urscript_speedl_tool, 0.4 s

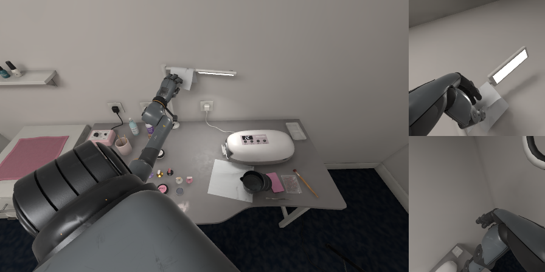R 604 270 98, -34 53 78, 90 -5 43, 96, tips 17 -13 122, 29 106 124, 6 107 125, -18 107 121. L -126 485 738, 27 40 87, -24 91 -34, 21, tips 17 -28 123, 25 -66 124, 6 -66 125, -14 -66 121. Camera 1603, 0 76 65, 100 0 0

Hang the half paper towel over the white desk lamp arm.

speedl(in_tool([0.000, 0.000, 0.000, 0.00, 0.00, 0.00]), a=5) # right
rq_move(0) # right
set_thumb([0.000, 0.000, 0.000]) # right
set_index([0.000, 0.000, 0.000]) # right
set_middle([0.000, 0.000, 0.000]) # right
set_ring([0.000, 0.000, 0.000]) # right
speedl(in_tool([0.002, -0.011, -0.185, 0.00, 0.00, 0.00]), a=5) # left
rq_move(168) # left
set_thumb([0.000, 0.013, 0.000]) # left
set_index([0.001, -0.015, 0.000]) # left
set_middle([0.000, -0.013, 0.000]) # left
set_ring([-0.001, -0.015, 0.000]) # left
